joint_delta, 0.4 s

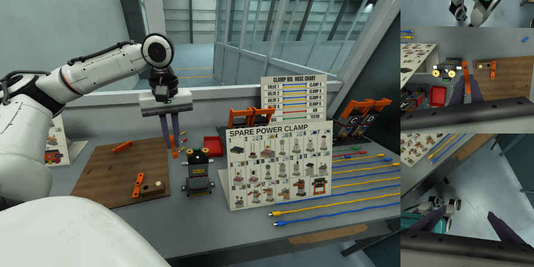R joints 144 75 -101 128 -52 113 -120, 260 -310 328, 0 0 -100, 0 -100 0, 128. L joints 107 71 -85 117 105 -107 -78, 370 329 248, 0 1 -100, -81 59 1, 15. Torso joints 376. Base. Head 36 36. Camera 141 52 541, 65 48 -59, 59 -81 0

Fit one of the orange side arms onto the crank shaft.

R499501500500500500499500 L492290521397512511545485 B500500500 E500500
